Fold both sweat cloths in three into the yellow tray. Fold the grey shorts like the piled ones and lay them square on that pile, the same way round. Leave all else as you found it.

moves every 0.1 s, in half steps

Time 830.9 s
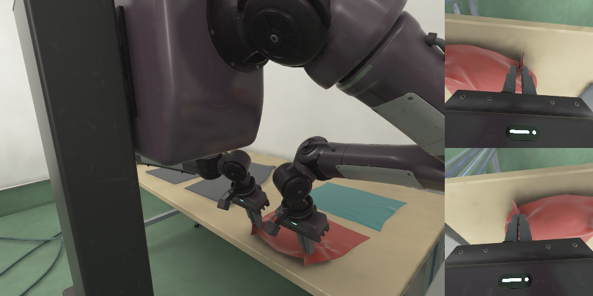C514 R550604395526594522436500577002e580527319 L523604429527594522436500577010e422542443

R515480511490500510500 L517480515492500511500
R516482512490500510500 L515482516491498513500
R519482514489500512500e515484533 L517482517491498513500
R521484515489502512500e524470538 L519484519491500513500
R520486517489500512500e524466538 L520486520491500513500
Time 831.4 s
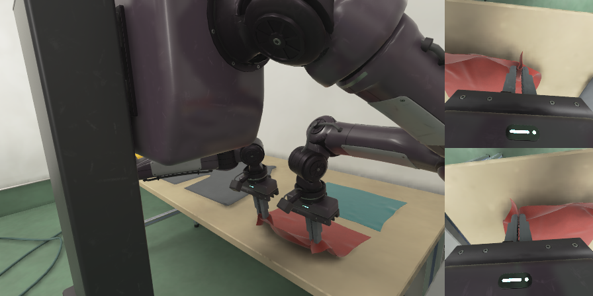C514 R556598399515598512436500577002e582525327 L528599435514598512436500577010e430551418

R521490518489500515500e522466534 L520488520491500513500
R523492519489500515500e521466533 L523490519489500512500
R521494518488500513500e517468535 L521496518489500512500
R521498518489500512500e513468537 L521498518491500513500
R523502519491500513500e511470535 L522500521491500513500
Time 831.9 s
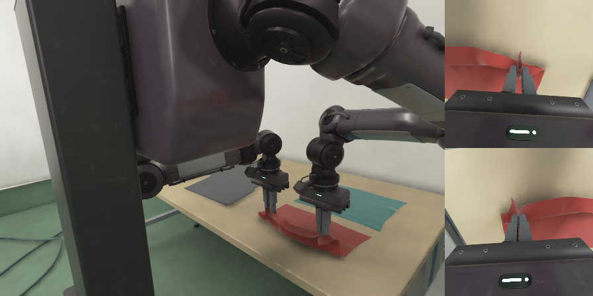C514 R563597405502600501436500577002e588516336 L535597440502600502436500577010e448554409

R520504520491500513500e508472536 L522504521489500512500
R520506517489500512500e504472538 L520506520489498512500
R520508517489500512500e502474541 L518508516491498513500e563492509
R518510516491500513500e499478542 L517510515491500513500e560492509
R515512513491500513500e495480541 L512508511491502508500e547492510
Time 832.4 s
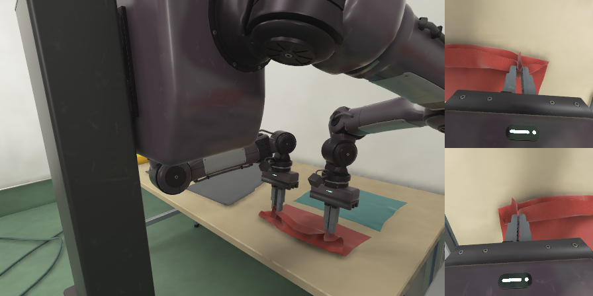C514 R569600409489599491436500577002e589509346 L541600445490599491436500577010e464553410

R512510511493500510500e494484535 L505504504
R505504504
hold
hold
hold
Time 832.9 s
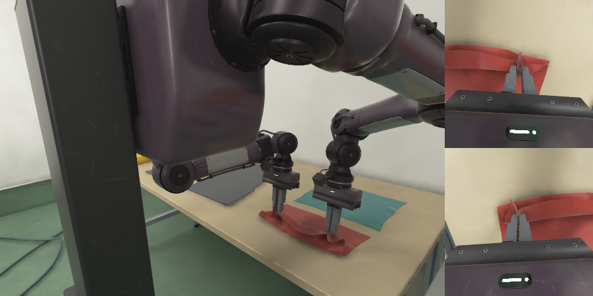C514 R570601410486598489436499577002e588507350 L541600445489599491436500577010e467553410

hold
L499498502
R500500500 L499498502
hold
R498500499
hold
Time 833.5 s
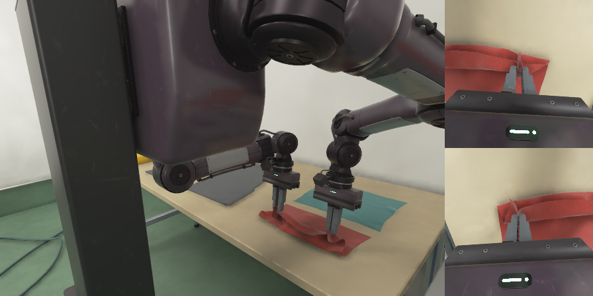C514 R570601410486598489436499577002e588507350 L541600445489599491436500577010e467553411

hold
R498504499 L500506500
R500508500498500499500e498494513 L499512502499500502500
R500512500e498490516 L500514503
R502512501e497494515 L500516503499500502500
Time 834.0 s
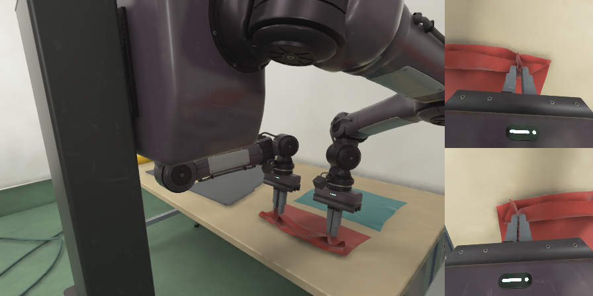C514 R571604411487598488436500577002e588506352 L542603446488599490436500577010e468553411

R500514500e496500509 L498518503
R500514500 L498518503499498502500
R501512498 L500516503
R500510500501500498500 L500512503
hold
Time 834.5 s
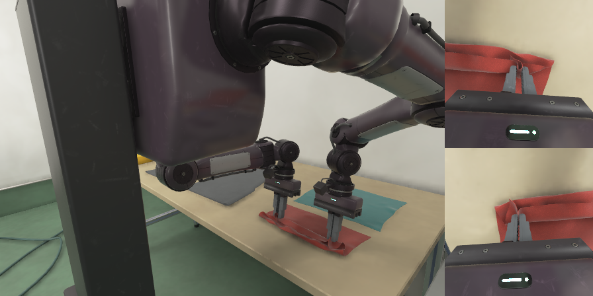C514 R571607411487599489436500577002e587507353 L542608447487599489435500576010e468553413

hold
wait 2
L498500499
L497500498
R497498498
hold
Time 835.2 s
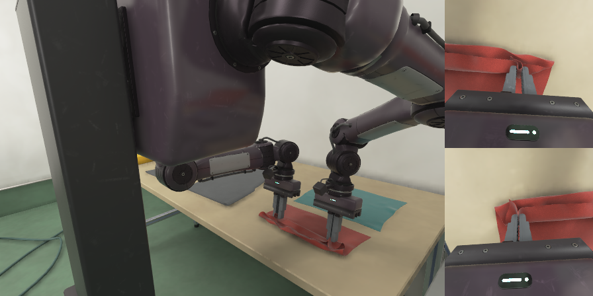C514 R571607411487599489436500577002e587507353 L542608447487599489435500576010e468553413

L498498499
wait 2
R502498497500500500514 L498498503500500500510
R506498495500500500523 L495498506500500500517
R506498495501500498500 L495498506
R506498495501500498533 L495498506501500498521
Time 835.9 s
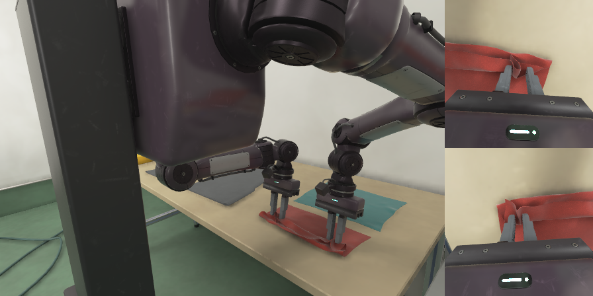C514 R572607410488599489436500577021e588506352 L541607448487599489435500576033e468553413

R506496492 L494498508
R506496492501500498517 L494498508501500498509
R506498495 L495496506
R505498496 L495496506
R502498497
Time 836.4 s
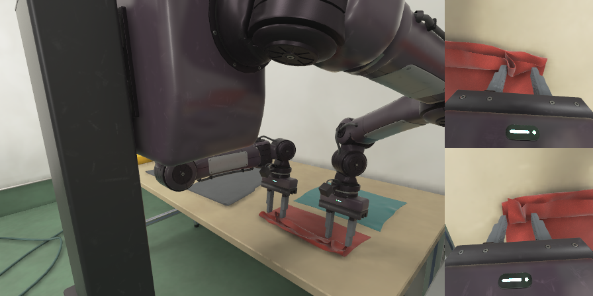C514 R574607409488599490436500577045e589506350 L540607450488599490435500576044e467553414

L499498502501500498500
R503492502501500498500 L502494504
R510486507502500497500 L508488509501500498500
R515482511502500497500 L513482512502500497500
R515480513502500497500 L514480515502500497500
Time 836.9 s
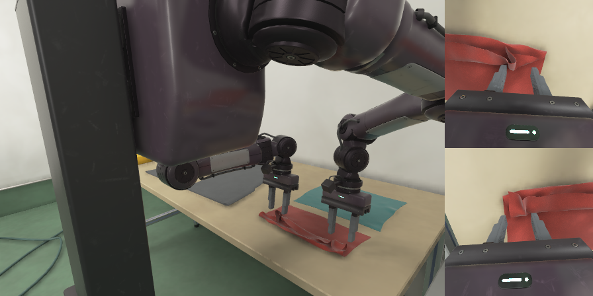C514 R577604411490599491436500577045e589505350 L543604452490599491435500576044e469553415

R517478515502500497500 L514480515502500497500
R516480512502500497500 L514480515502500497500
R515482511 L513482512504500498500
R511484508501500498500 L510484510
R504490505 L505490506501500498500
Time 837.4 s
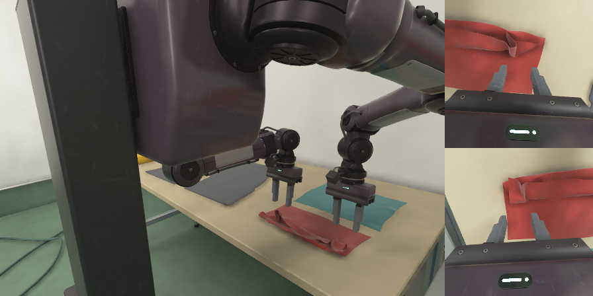C514 R581600414492599493436500577045e590502351 L547600456492599494435500576044e472552417

R500496500
hold
hold
R489500495 L493498490
R480502490500500500497 L489498482499500502497
R473502485 L485498474
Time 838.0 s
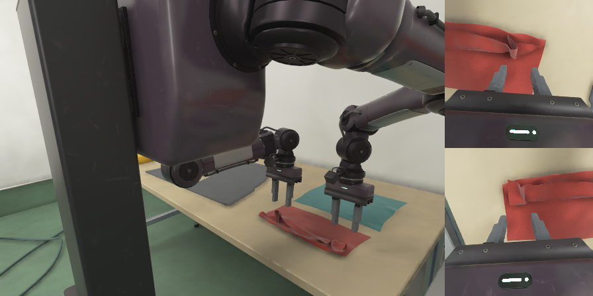C514 R580600413492599493436501577045e590502350 L546600454492599493435500576044e471552416

R472502484 L484498471
R469502485499500502500 L482500470
R469502485 L481500471499500502500
R473502485 L483500475
R478502489499500502500 L488500479
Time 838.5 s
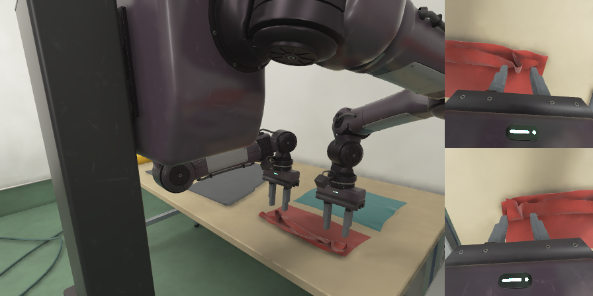C514 R572601409491599492436500577042e590504348 L542600447491599493435500576041e466553411

R488506493 L492504487499500502500
R494512498e497500508 L496512495
R498518499499500502500 L498518499499500502500
R500518500 L497520500
R498520499499500502500 L497520500497500500500
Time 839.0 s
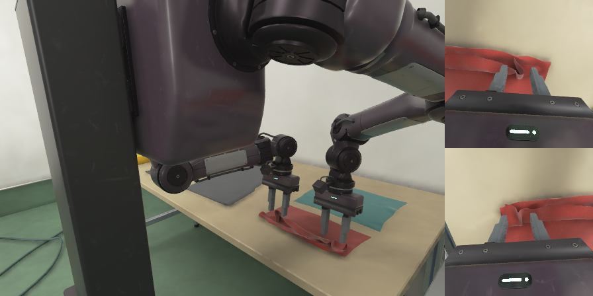C514 R571605408490599491436500577042e589505349 L541603445489599492436499576041e465553412

R497518500499500502500 L498520499497500500500
R498516499 L498518499499500502500
R498514499499500502500 L500512500
L500506500
R497500500500500500497
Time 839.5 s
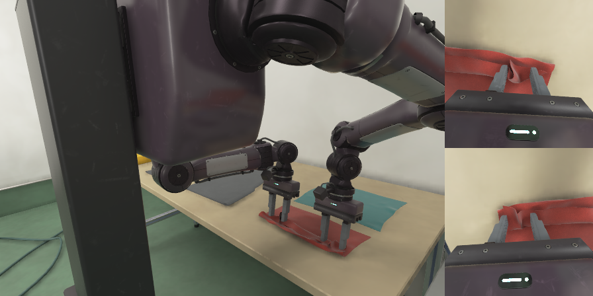C514 R571609408488599490436500577042e588507350 L541608445488599491436500576041e466553412

R498498499501500498508 L496500499500500500497
R498498499500500500490 L496498499500500500490
hold
hold
hold
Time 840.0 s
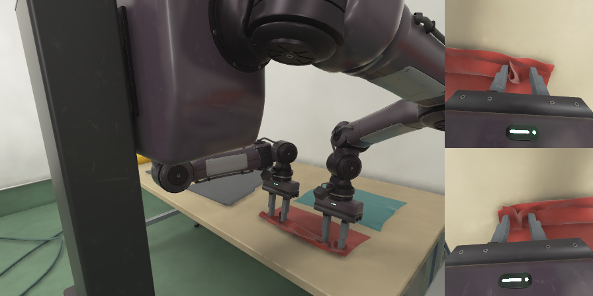C514 R571609408488599490436500577032e588507350 L541608445488599491436500576032e465553412

hold
hold
R498498499501500498490 L498500499500500500493
R498498499501500498490
R498500499500500500503 L498498499
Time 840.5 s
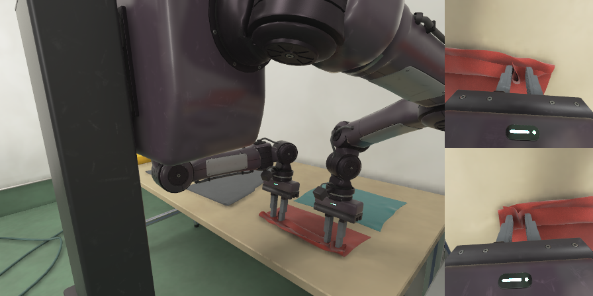C514 R571609408489599490436500577022e588507350 L541608445488599490436500576024e466553412

hold
R497498498500500500495 L498498499500500500492
hold
R498498499
hold
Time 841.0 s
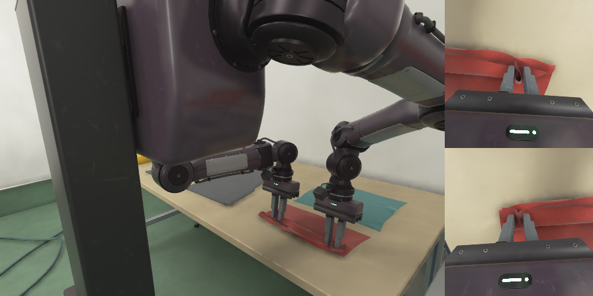C514 R571609408489599490436500577017e588507350 L541608445488599490436500576016e466553412

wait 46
R498498499500500500492 L498500499500500500493
hold
hold
L497498500
hold
hold
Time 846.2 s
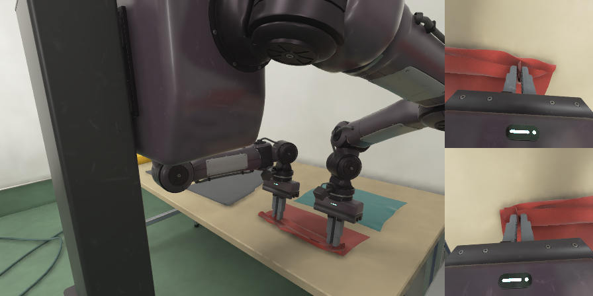C514 R571609408488599490436500577007e588507350 L541608445488599490436500576009e466553413

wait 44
R498500499500500500493 L498498499500500500495
hold
hold
hold
hold
hold
hold
hold
hold
hold
hold
hold
R497494500500500500510
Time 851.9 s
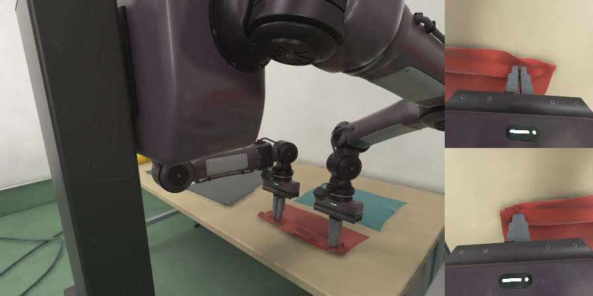C514 R571609408488599490436500577000e588508350 L541608445488599490436500576003e466553412

R497490500500500500516
R498488499
R500490497500500500525
R503492500501500498500
R506494499502500497524
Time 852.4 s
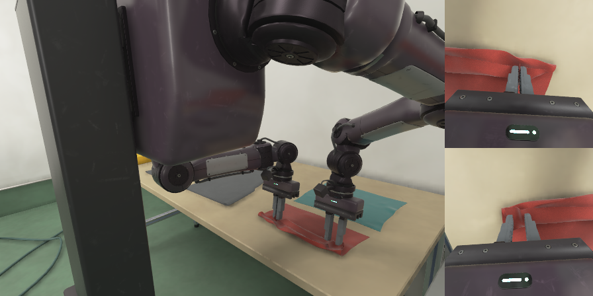C514 R571607408489599491436500577025e589507349 L541608445488599490436500576003e466553412

R508494499502500497500
R511496498504500495509
R511496498
R508496499502500497500
R503500500
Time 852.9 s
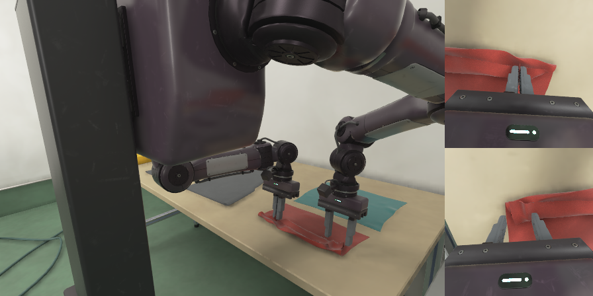C514 R574606408492599493436500577046e590506347 L541608445488599490436500576003e466553412

R500508500
R498512499
R498512499
R498512499
R500510500
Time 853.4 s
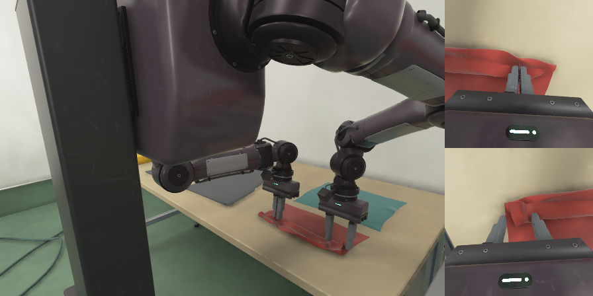C514 R574609408492599493436500577046e589507348 L541608445488599490436500576003e466553413

hold
R498500499
R496500499500500500494
hold
R498498499
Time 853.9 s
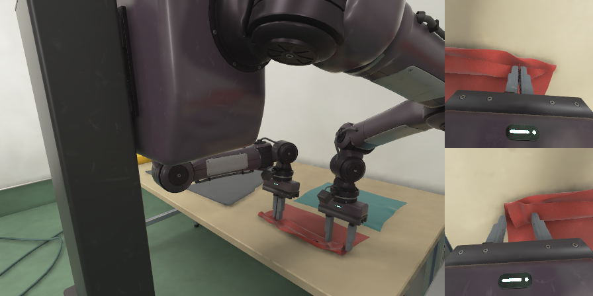C514 R574610408492599493436500577046e589508348 L541608445488599490436500576003e466553412

hold
hold
hold
R497498500500500500494
R496498502
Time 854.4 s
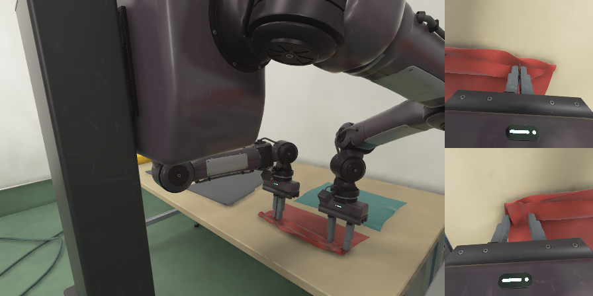C514 R575610408492599493436500577034e589508348 L541608445488599490436500576003e466553412

R495498504500500500490
R494498505501500498490
R492500504501500498497
R493500502
R495498504500500500493
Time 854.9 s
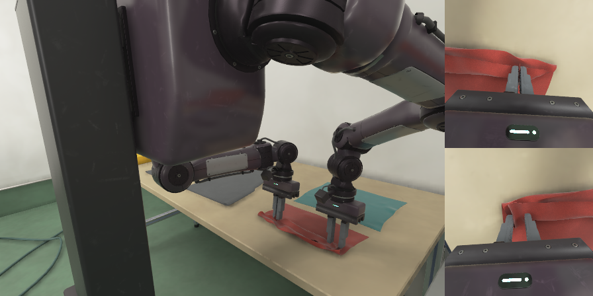C514 R573610410492600494436500577015e588508349 L541608445488599490436500576003e466553412

R494498505
R494498505500500500495
R495498504
R495498504500500500495
R494500505
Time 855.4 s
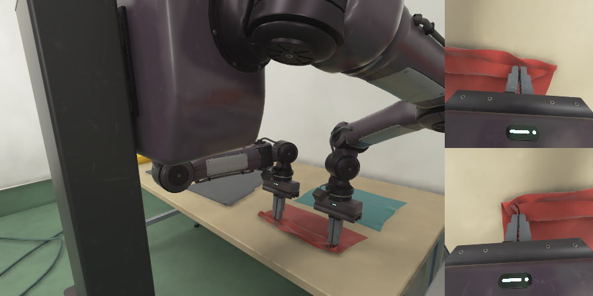C514 R572610411492599494436500577002e588508350 L541608445488599490436500576003e466553413

R492500504
R492498504
R492498504
hold
hold
hold
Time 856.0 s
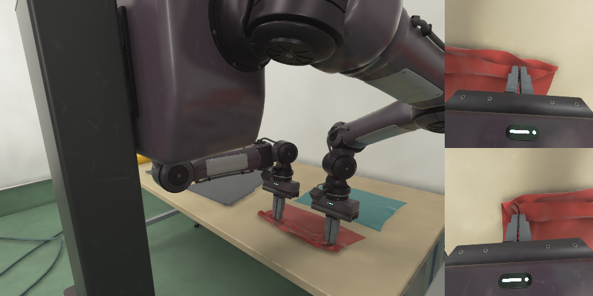C514 R571610413492599494436500577002e587508352 L541608445488599490436500576003e466553413

R498492496 L497494498501500498500
R496486495501500498500 L495488496504500495500
R495482494502500497500e507486498 L494484495505500494500
R493480492502500497500 L490482493505500494500
R490478493502500497500 L489482492505500494500
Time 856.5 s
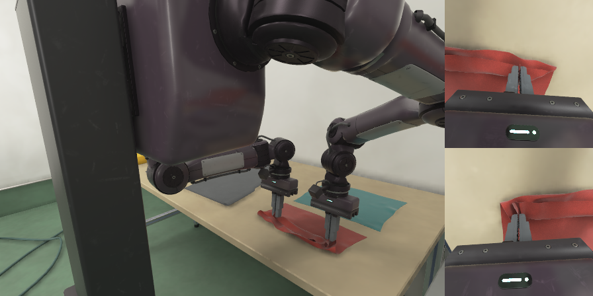C514 R570607412494600495436500577002e589506350 L540605445492599493435500576003e462553411

R488478489502500497500 L487482491505500494500
R488478486502500497500 L485480489506500495500
R486478485504500495500 L484480488506500495500
R485480484504500495500 L481482486506500492500
R481480481502500497500 L477484483506500492500
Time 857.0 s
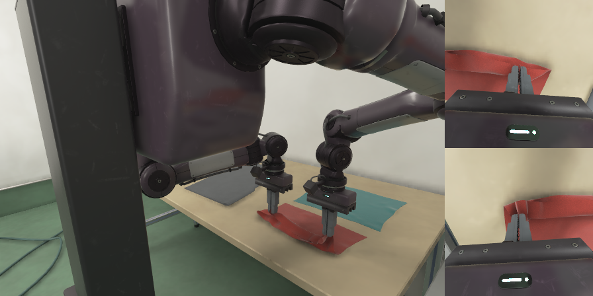C514 R567601408498600498436500577002e591504345 L536600442499600499436500576003e454554408

R480484480502500497500 L476486482506500492500
R479488477504500495500 L476490482507500490500
R479490475504500495500 L474494481509500492500
R476494475504500495500 L473496480509500492500
R476498475504500495500 L471498481507500490500
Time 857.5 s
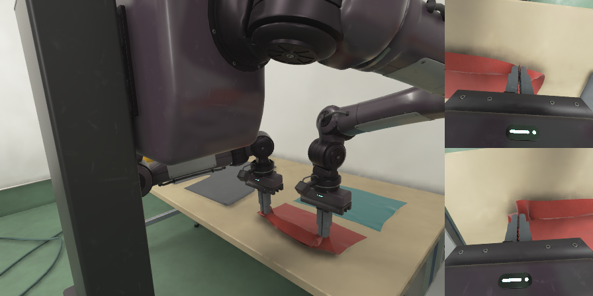C514 R561598402502600501436500577002e592504340 L529597437507600507436499576003e440554409

R476502475504500495500 L473502480506500492500
R478506476504500495500 L473508480506500492500
R479510477502500497500 L474512481507500490500
R478514479502500497500 L476514482507500490500
R480518480504500495500 L477518483506500492500
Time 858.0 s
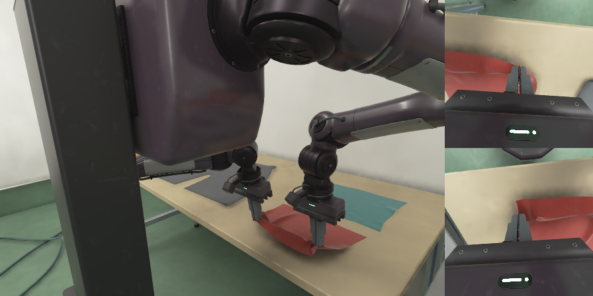C514 R556600396506600504436501577002e592506336 L522600432515598513435500576003e424549418

R483518483504500495500e500506493 L481520486506500492500
R487520483505500496500 L485520487506500492500
R488520486 L487520488506502492500
R488520486502500497500 L488520489505502494500
R492520491502500497500 L489520492505500494500
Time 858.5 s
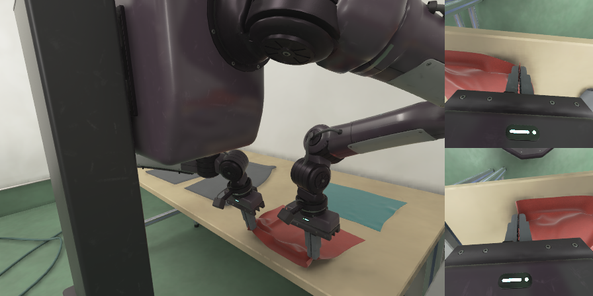C514 R552606392509599507436500577002e591509334 L518605428522596518436500577003e419542438

R493518492502500497500 L490518493505500494500e515476568
R495516494502500497500 L492516494504500495500e517478557
R495514494 L494514495502500497500e514486535
L496508495e507494515
R498500496501500498500 L497502498501500498490e502500501
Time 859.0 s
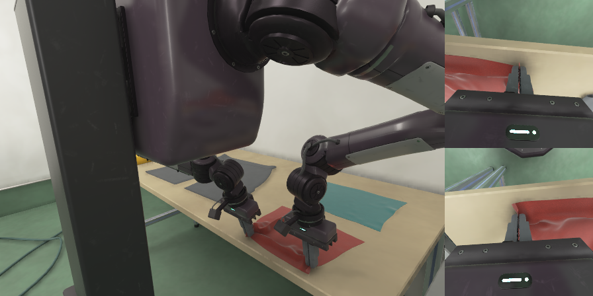C514 R551610391511599509436501577002e590512334 L517610428526594521436500577003e422537452

R498498499 Le498502496
R498500499
hold
hold
hold
R501498496500500500512 L497500500502500501511
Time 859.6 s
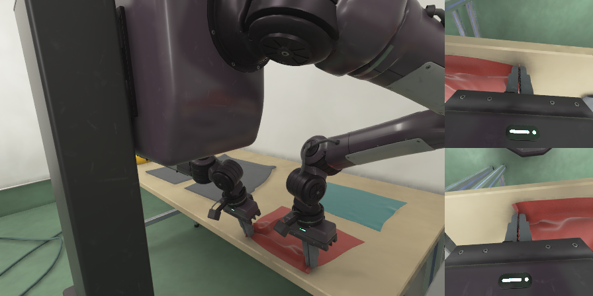C514 R551610391512599509436501577002e590512334 L516610427526594522436500577003e422537452

R502498494500500500525 L495500504500500500524
R505498494 L494500505
R505498494500500500534 L492498504500500500534
R503498492 L495498504
R503498492 L495498504
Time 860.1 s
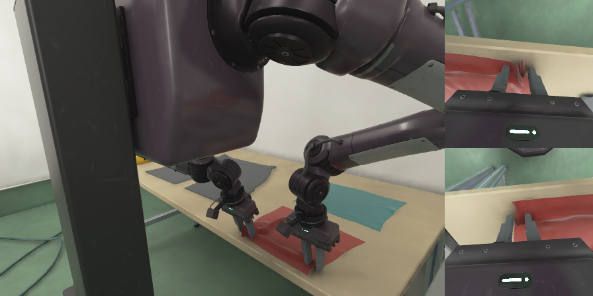C514 R552610389512599509436501577029e591511332 L515610429526594522436500577037e420536452

hold
R501498498
R498490496 L498490496499500502500
R496480495499500502500 L495480496496500505500
R496472492498500503500 L492472497494500508500
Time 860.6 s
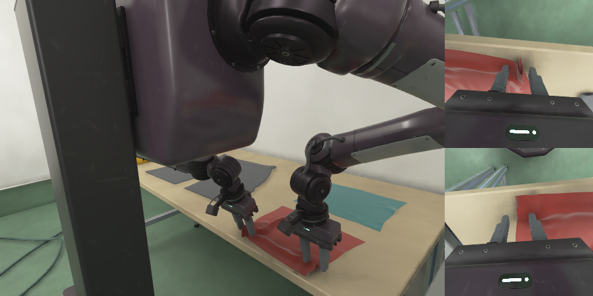C514 R552608388511599508436501577036e591510331 L515607429524595520436500577037e418537448

R495468489498500503500e508482499 L491468498493500510500
R494466488 L490468500493500510500
R495468489498500503500 L490470500494500508500
R494472491 L492472501495500506500
R495478494 L494476501495500506500
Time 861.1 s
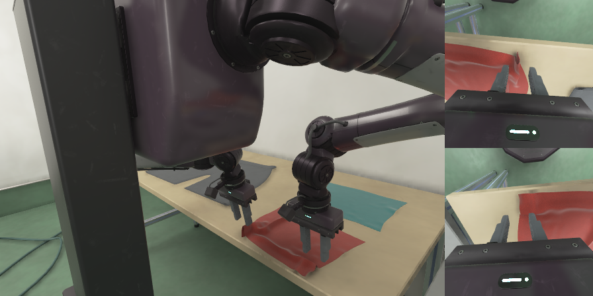C514 R551600386508599507436500577036e593506329 L512600429517597514436500577037e414545421

R498486496497500500500 L494488501
L497496500
hold
hold
hold
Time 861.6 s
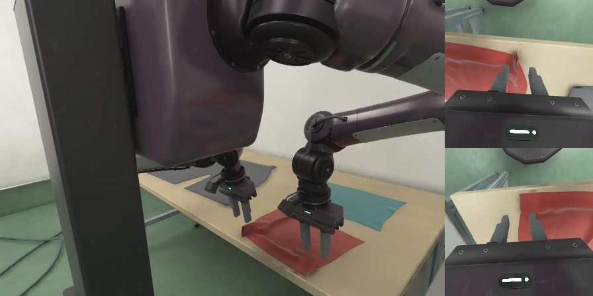C514 R551598385508600506436501577036e593505330 L512598430515598513436500577037e415546416

hold
R497500500500492500500 L500498500499504502500
R497500500500484500497 L503498502499510502497
R497500500500480500500 L503500502500516503500
R496498499500478500500 L502500504500518503500
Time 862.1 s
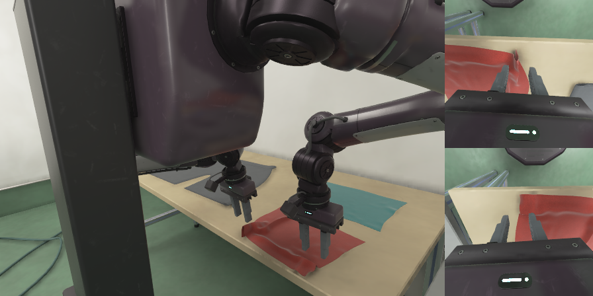C514 R551598386507600506429501570036e593505330 L513598430515598512442499581037e417547412

R494498501497476500500 L504500505499518504500
R494500501497474500496 L504500505499520504500
R496500502498470499500 L505498506500522503500
R496500502498468499500e504488508 L504498505500522503496
R494500501497468500500 L505498506499524504500
